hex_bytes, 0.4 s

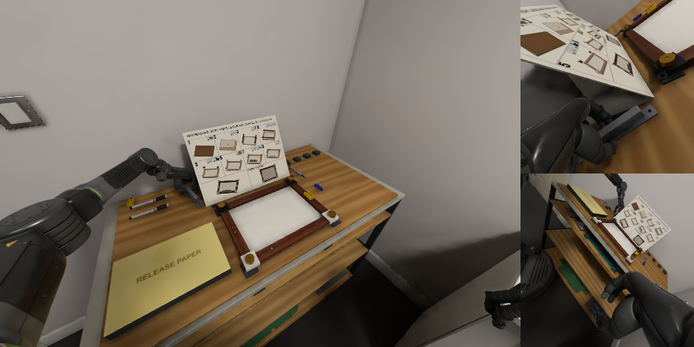R 462 419 90, 0 100 2, -75 -1 66, 30, tips 15 24 124, 23 69 126, 6 69 125, -10 40 66, -22 39 59. L -315 498 565, 0 100 0, -73 0 -68, 24, tips 15 -27 124, 24 -66 125, 6 -67 125, -10 -40 66, -21 -39 60. Base. Head 8 30. Camera 533, -1 58 81, 100 1 0

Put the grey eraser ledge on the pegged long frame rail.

800800800800800800AF68008008008008008008008008008008008008008008008017F87FE800800800D4D7FE7CB80080083D800800836800800800800800800800800800800800800
